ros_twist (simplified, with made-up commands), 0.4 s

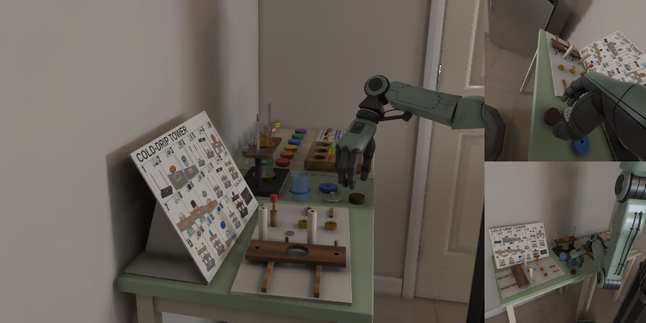R 312 -208 68, 0 -1 -100, 91 42 0, 56, tips 19 18 149, 30 93 150, 8 93 150, -13 48 80. Base. Camera 1053 879 529, -33 -89 -30, -94 35 -1

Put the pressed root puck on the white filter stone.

twist: {linear: {x: -0.001, y: 0.015, z: -0.027}, angular: {x: -0.01, y: 0.00, z: 0.01}}
gripper: {position: 0.056}
thumb: {thumb_x: 0.000, thumb_y: 0.000, thumb_z: 0.000}
index: {index_x: 0.000, index_y: 0.000, index_z: 0.000}
middle: {middle_x: 0.000, middle_y: 0.000, middle_z: 0.000}
ring: {ring_x: 0.000, ring_y: 0.000, ring_z: 0.000}
cmd_vel: {linear: {x: 0.000, y: 0.000}, angular: {z: 0.000}}
